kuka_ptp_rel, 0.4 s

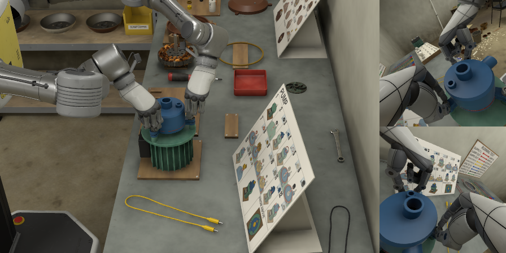R joints 88 48 -97 134 54 -97 153, 555 -113 174, 8 9 -99, 74 -67 0, 0, tips 17 39 133, 20 62 134, 7 47 70, -11 45 62. L joints 87 28 -78 68 125 -65 -52, 667 -49 174, -12 2 -99, 20 98 0, 0, tips 17 -38 133, 19 -62 135, 7 -47 73, -11 -44 65. Torso joints 722. Base. Camera 798 -1569 1246, -7 80 -59, 100 6 -4

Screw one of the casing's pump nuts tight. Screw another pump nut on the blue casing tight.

R: PTP_REL {A1 0.57, A2 -5.15, A3 3.36, A4 -5.29, A5 13.04, A6 -7.63, A7 15.72}
R: SET_thumb({thumb_x -0.9, thumb_y -5.6, thumb_z 2.8})
R: SET_index({index_x -0.7, index_y 4.7, index_z 2.3})
R: SET_middle({middle_x 0.0, middle_y 1.0, middle_z -1.0})
R: SET_ring({ring_x 0.0, ring_y 2.4, ring_z -1.8})
L: PTP_REL {A1 0.51, A2 -9.00, A3 4.01, A4 -16.77, A5 1.17, A6 -17.76, A7 -20.84}
L: SET_thumb({thumb_x -1.2, thumb_y 7.1, thumb_z 3.4})
L: SET_index({index_x -1.6, index_y -7.8, index_z 3.6})
L: SET_middle({middle_x 0.1, middle_y -0.1, middle_z -2.7})
L: SET_ring({ring_x 0.0, ring_y -0.9, ring_z -3.0})
SET_torso({t1 1.6})
